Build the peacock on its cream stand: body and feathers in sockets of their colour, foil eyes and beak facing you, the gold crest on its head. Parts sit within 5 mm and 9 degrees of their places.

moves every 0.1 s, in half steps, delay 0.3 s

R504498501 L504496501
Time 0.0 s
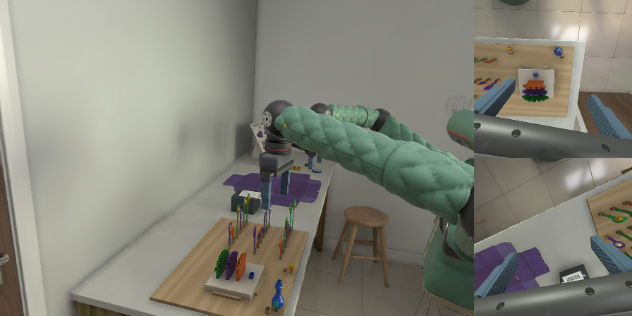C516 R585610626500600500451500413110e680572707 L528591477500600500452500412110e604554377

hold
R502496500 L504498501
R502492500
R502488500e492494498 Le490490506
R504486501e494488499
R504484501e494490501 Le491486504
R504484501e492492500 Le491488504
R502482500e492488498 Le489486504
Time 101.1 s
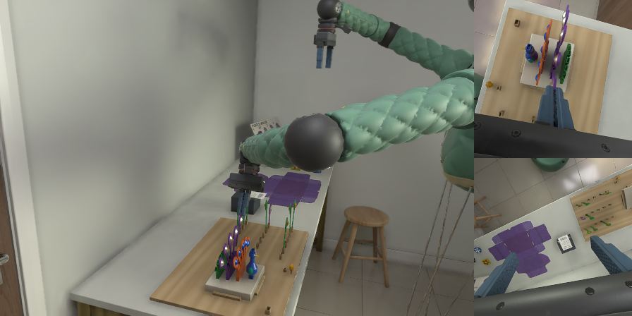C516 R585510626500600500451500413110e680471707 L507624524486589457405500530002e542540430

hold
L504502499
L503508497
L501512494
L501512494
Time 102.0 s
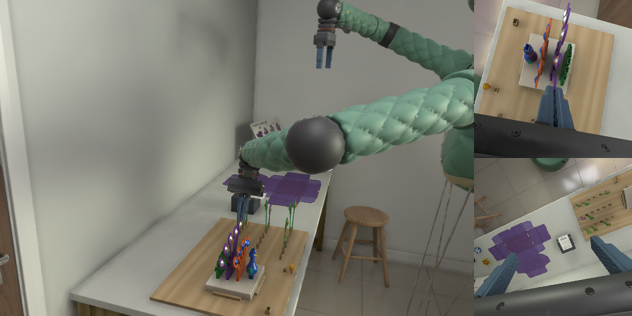C516 R585510626500600500451500413110e680471707 L506627523486589457405500530002e543541429

L501504496
hold
hold
L502496500500500500517
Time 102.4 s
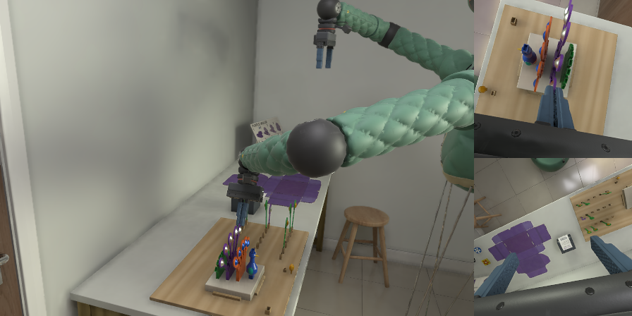C516 R585510626500600500451500413110e680471707 L506631521486589457405500530002e543542428

hold
hold
hold
hold
hold
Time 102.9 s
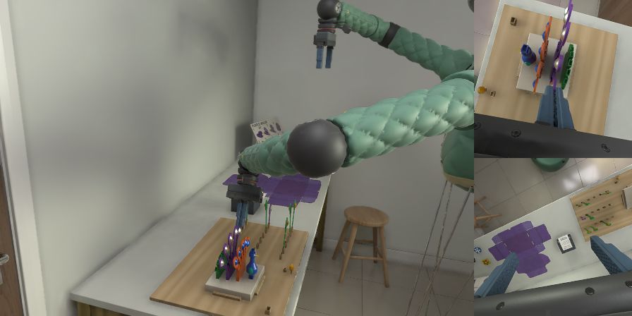C516 R585510626500600500451500413110e680471707 L506632521486589457405500530006e543542428

L505490505
L507476512
L514464528500500500503
L522458546
L533462570504500499500e479502553
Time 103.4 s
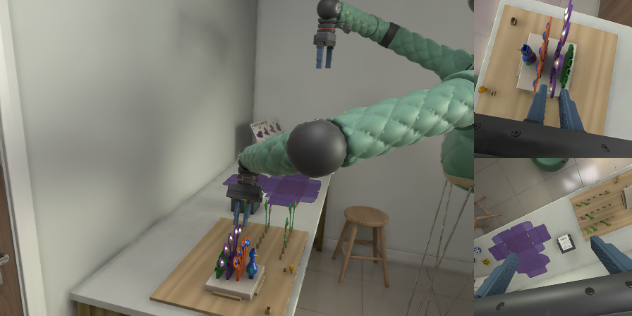C516 R585510626500600500451500413110e680471707 L506631522486589457405500530019e543542428

L543472586513500497500e480508557
L546484599520500494500e482514557
L546494601524500493500e486524556
L544500607527500492500e488528559
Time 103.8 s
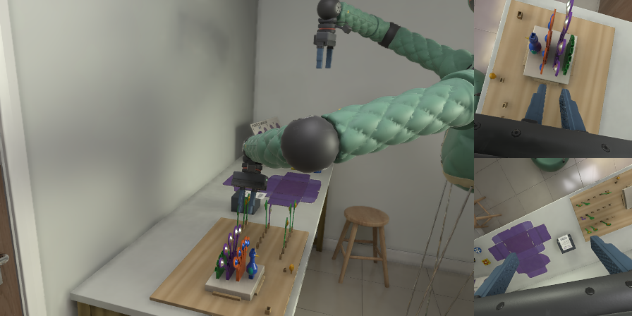C516 R585510626500600500451500413110e680471707 L511624532487590459405500530022e541541433

L541508604526500494500e490532559
L542512609528500494500e491534564
L538514606526500494500
L540514608527502492500
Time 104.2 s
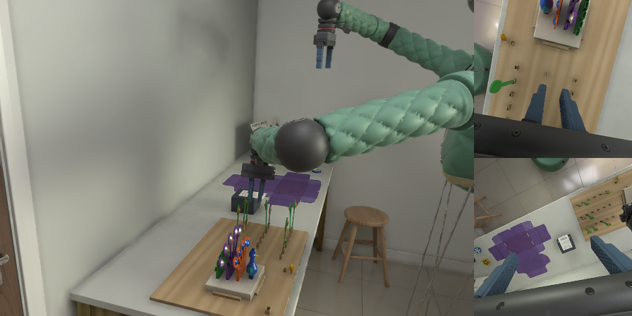C516 R585510626500600500451500413110e680471707 L520623554492596475405500530022e539544443

L541516604524502493500
L545520603522500495500
L543524595e499536582
L539534577e500530578
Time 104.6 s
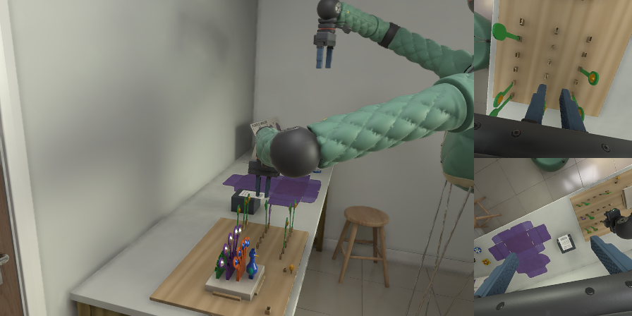C516 R585510626500600500451500413110e680471707 L527627576497600493405499531022e537551454

L531546561
L520556536502500500500
L512554517
L503542503
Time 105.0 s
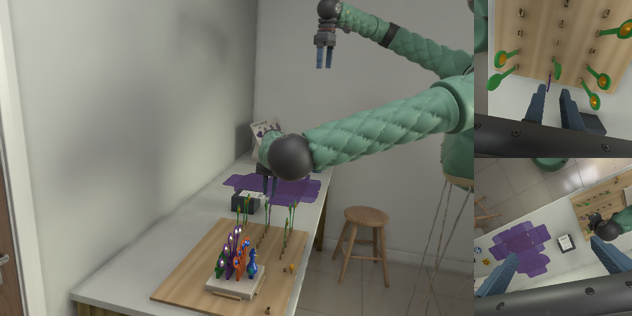C516 R585510626500600500451500413110e680471707 L536633595498600500405498530022e537558468

L500526498
L500514498
hold
hold
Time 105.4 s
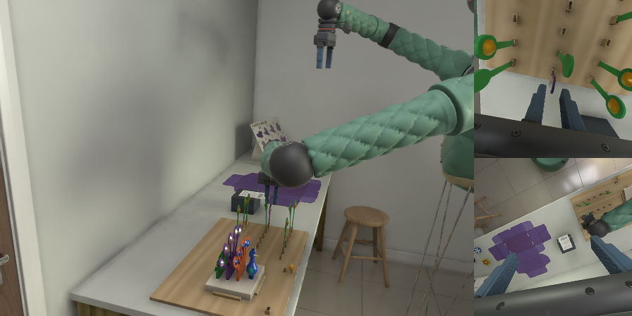C516 R585510626500600500451500413110e680471707 L537644599498600500405498530022e539564474

hold
hold
hold
L501498496
L499498496
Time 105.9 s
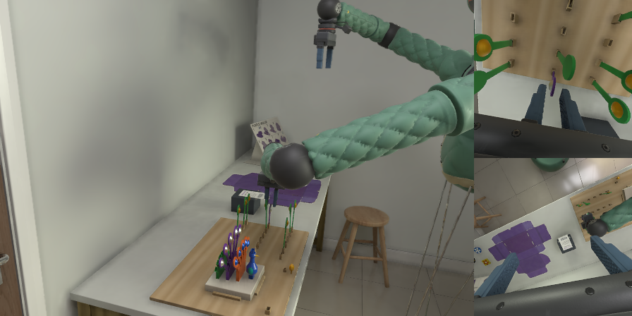C516 R585510626500600500451500413110e680471707 L537645599498600501405498530022e540565474

hold
hold
hold
L502496499500500500478
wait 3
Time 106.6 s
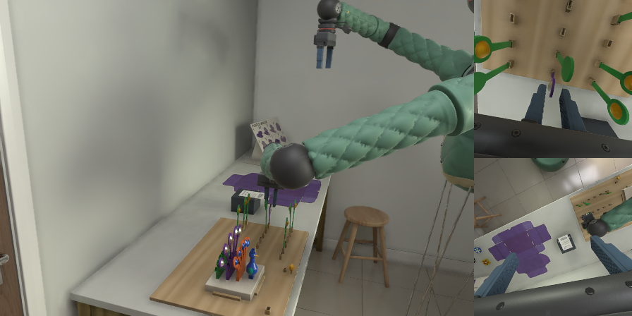C516 R585510626500600500451500413110e680471707 L537645598498600501405498530022e540565474

hold
hold
L502488499
L502470499
L503448495
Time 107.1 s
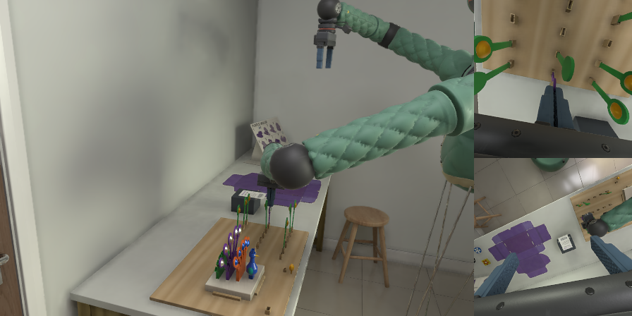C516 R585510626500600500451500413110e680471707 L537645598498600501405498530002e540565474

L509432488498500501500e489470502
L519428474491500502500e488466499
L527428455485500505500e486462497
L522446433476500505500e490468491
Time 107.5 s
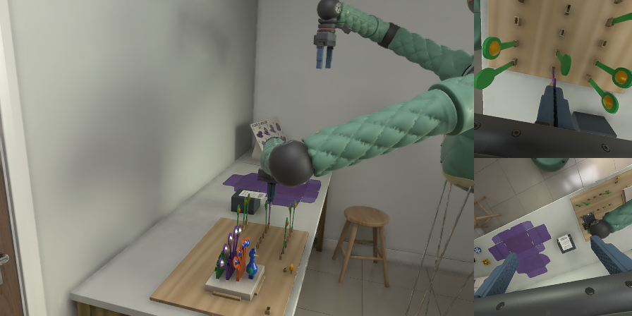C516 R585510626500600500451500413110e680471707 L537638598498600501405498530002e539563473

L505464417470500507500e491466487
L485486406465500508500
L466498399463500510500
L452508398460498511500
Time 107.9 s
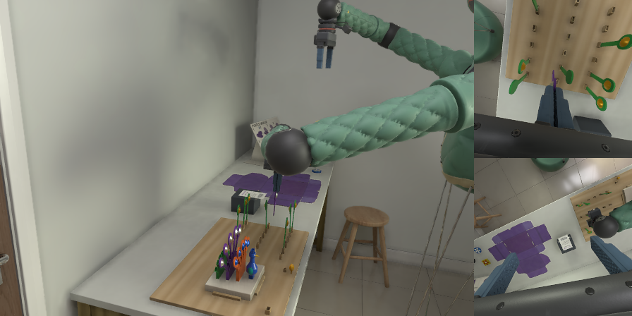C516 R585510626500600500451500413110e680471707 L541626588494599489405498531002e536555469

L442512398460498511500e495478495
L437514401460500511500e486446507
L431510403460500511500e479416526
L431506409462500512500e479408534
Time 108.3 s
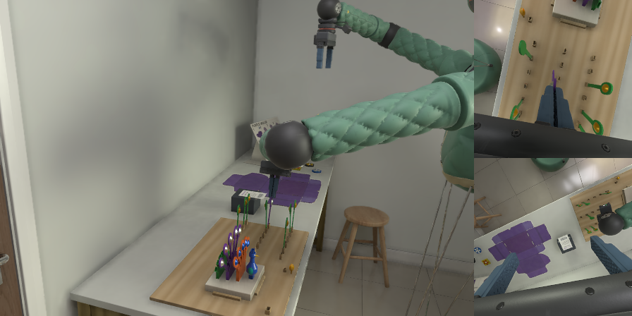C516 R585510626500600500451500413110e680471707 L534626568488592463405499530002e535549465

L433506412467500511500e488440526
L439510420473500508500e496476509
L454512435485500505500e501502496
L470512452e502506492
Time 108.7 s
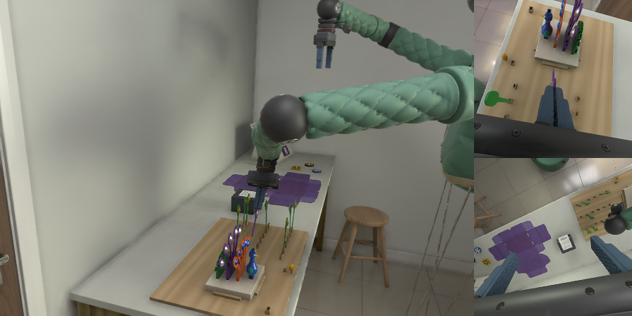C516 R585510626500600500451500413110e680471707 L519629548481578440405500531002e532534466

L485512470
L494506484
hold
hold
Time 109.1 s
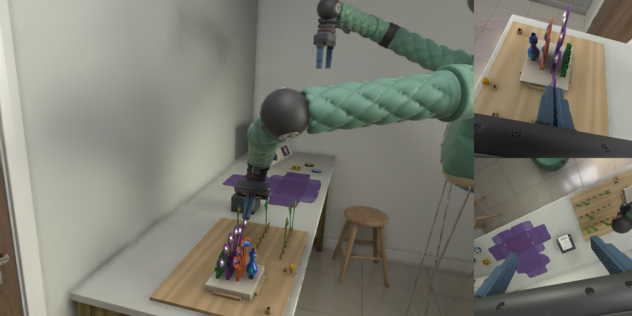C516 R585510626500600500451500413110e680471707 L510632536479571433405501530002e532531463

L504498501
hold
hold
hold
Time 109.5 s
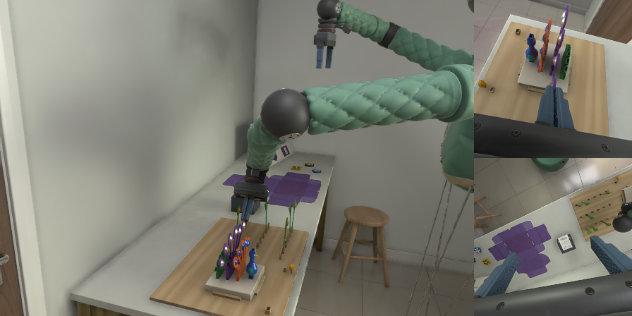C516 R585510626500600500451500413110e680471707 L510633535479571433405501531002e532531461

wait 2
L503502497
L502506492
L500510490
L498510489
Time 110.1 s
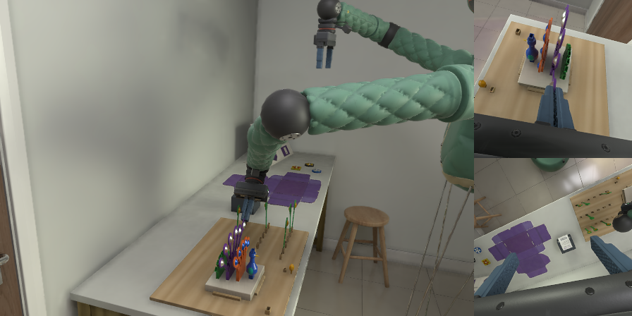C516 R585510626500600500451500413110e680471707 L510633534479571433405501530002e532531461

L497512485
L496514481
L498514483
L498508489
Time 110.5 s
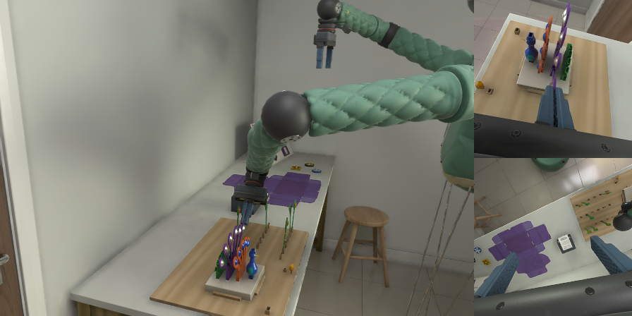C516 R585510626500600500451500413110e680471707 L509635533479571433405501530002e532532460

hold
hold
L502498499
hold
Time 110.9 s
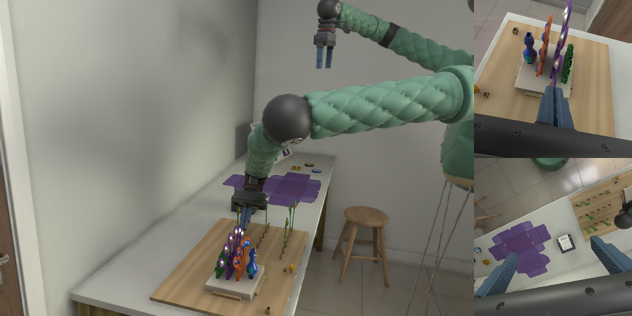C516 R585510626500600500451500413110e680471707 L508638530479571433405501530002e533533459

L502498499500500502517
hold
L500498498500500500500
hold
L503494503
L507484512
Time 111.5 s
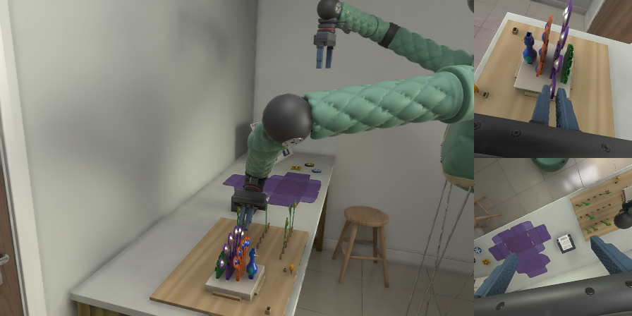C516 R585510626500600500451500413110e680471707 L508638530478571433405500530019e533533459

L511474521
L520464529506500499503
L528460536513500497500e498490510
L537462534522500493500e500488492
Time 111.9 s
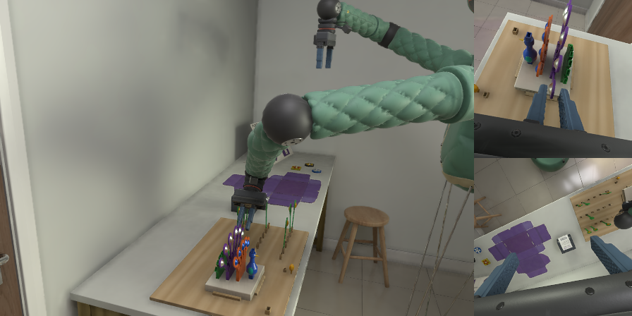C516 R585510626500600500451500413110e680471707 L509638530479571433405500530019e533533459

L546464530529500490500e504492476
L554466525533500489500e507498461
L556466526535500490500e509496453
L560474523535500490500
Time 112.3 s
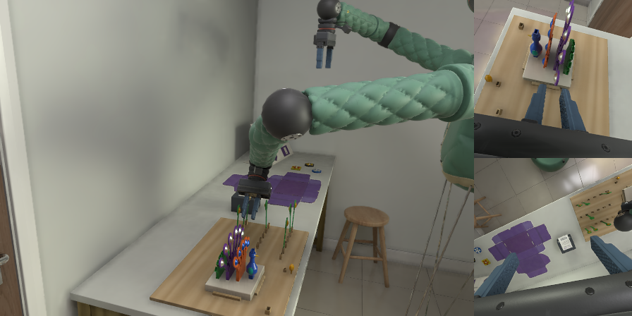C516 R585510626500600500451500413110e680470707 L514630537480577439405500531022e533530458

L565480522535500490500
L567490522535500490500
L567500520535500490500
L564512517533500489500
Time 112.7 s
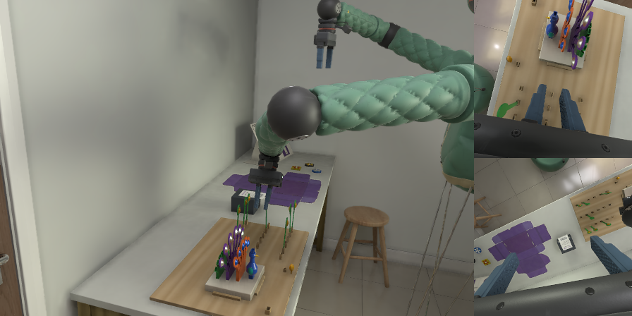C516 R585510626500600500451500413110e680471707 L525624542486590460405499531022e535528447

L558518516533500489500
L549526512527500492500
L539530509522500495500e510522482
L529540507515500495500
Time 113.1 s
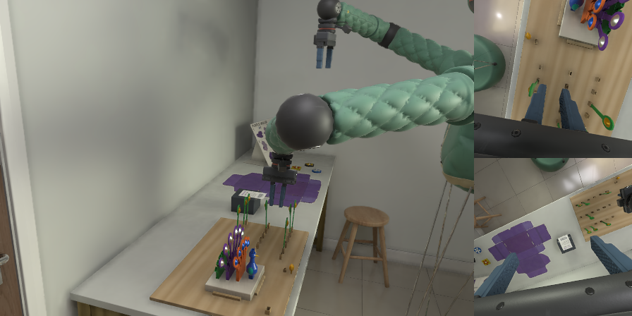C516 R585510626500600500451500413110e680471707 L538624547493598483405498531022e539532435

L515542506
L507534504502500499500
L503520503
L504508501
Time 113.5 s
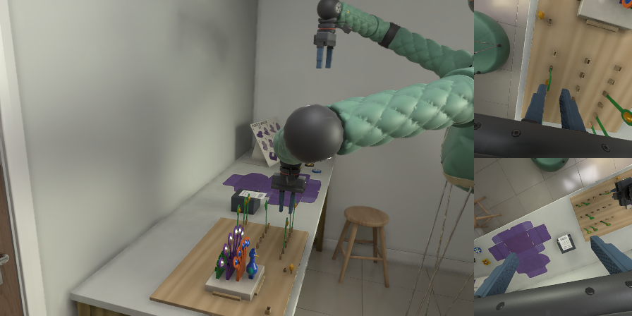C516 R585510626500600500451500413110e680471707 L546631549497600499405498530022e542536429

hold
hold
hold
hold
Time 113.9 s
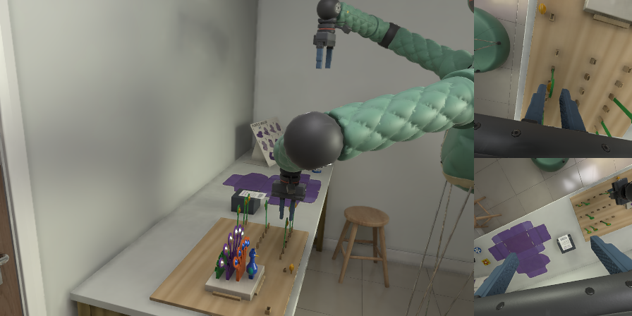C516 R584510626500600500451500413110e680471707 L547637549498600500405498530022e542539430

hold
hold
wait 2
L503498503500500500478
hold
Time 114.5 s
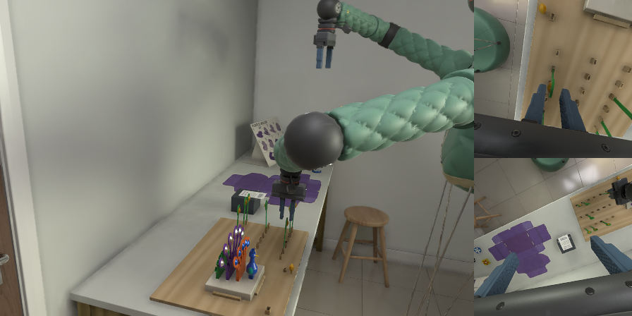C516 R585510626500600500451500413110e680471707 L547637549498600500405498530022e542539430

L502496500
hold
L502488500
L502472500
L500458498
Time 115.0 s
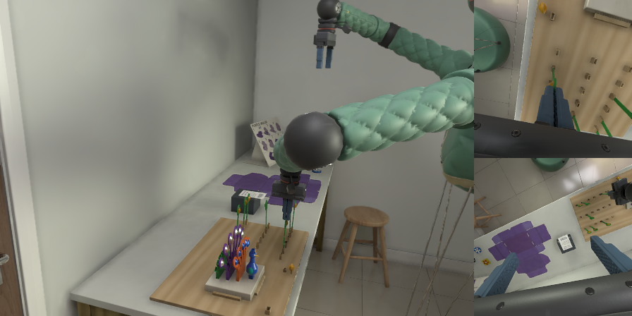C516 R585510626500600500451500413110e680471707 L547637549498600501405498530002e542539430

L499454498
L484452488504500499500e504476484
L465444475511500496500
L450442459520500494500
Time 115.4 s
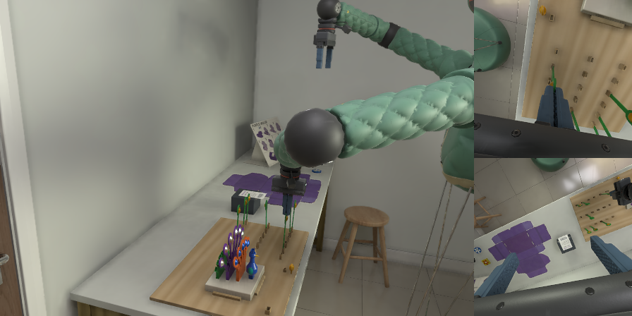C516 R585510626500600500451500413110e680471707 L546631549498600501405498530002e542537429

L441446447527500492500
L436448441531500489500
L430450438534502488500
L432456441533502489500
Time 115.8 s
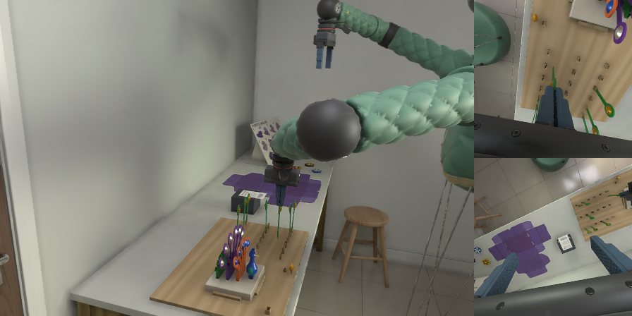C516 R585510626500600500451500413110e680471707 L538621543501599510405498530002e546532418

L430462440533500489500
L432468441533500489500e538490454
L427468437534500488500
L429476438534500488500
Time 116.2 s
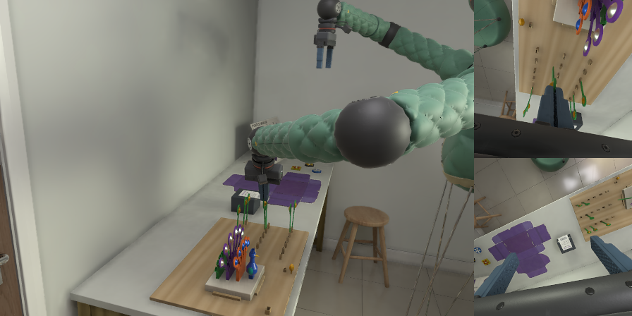C516 R585510625500600500451500413110e680471707 L524611530510594533405499531002e559528398

L429484434533500489500
L430494432533500489500
L433504428531500489500
L439516428529500490500
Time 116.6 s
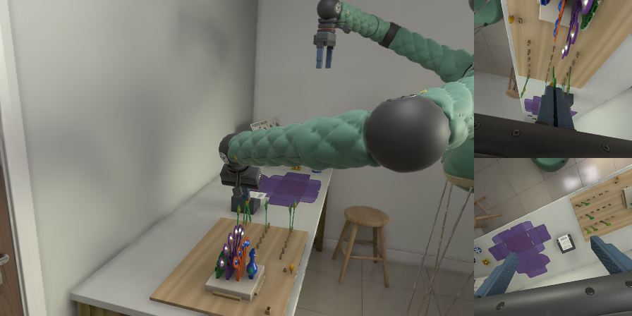C516 R585510626500600500451500413110e680471707 L508606517518582555405500531002e568526388

L446526425527500492500e491524512
L450532418522500493500e491522512
L457534414513500497500e488522514
L462536409e488524514
